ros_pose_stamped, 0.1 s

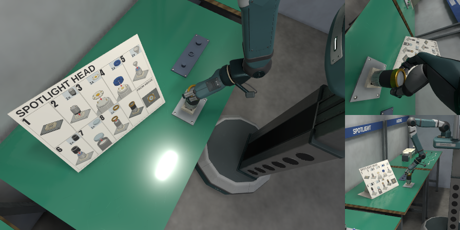R 388 150 130, 37 -24 -90, 55 84 0, 56, tips 15 8 124, 24 78 125, 6 80 125. Camera 345 534 757, 11 -39 -92, -89 -45 8
pose: {position: {x: 0.3881, y: 0.1502, z: 0.1300}, orientation: {x: 0.279, y: 0.933, z: -0.065, w: 0.219}}
gripper: {position: 0.0562}
thumb: {thumb_x: 0.0149, thumb_y: 0.0080, thumb_z: 0.1244}
index: {index_x: 0.0237, index_y: 0.0785, index_z: 0.1254}
middle: {middle_x: 0.0062, middle_y: 0.0799, middle_z: 0.1252}

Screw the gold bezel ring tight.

pose: {position: {x: 0.3880, y: 0.1495, z: 0.1299}, orientation: {x: 0.282, y: 0.932, z: -0.064, w: 0.217}}
gripper: {position: 0.0392}
thumb: {thumb_x: 0.0159, thumb_y: 0.0220, thumb_z: 0.1234}
index: {index_x: 0.0233, index_y: 0.0746, index_z: 0.1249}
middle: {middle_x: 0.0063, middle_y: 0.0743, middle_z: 0.1242}
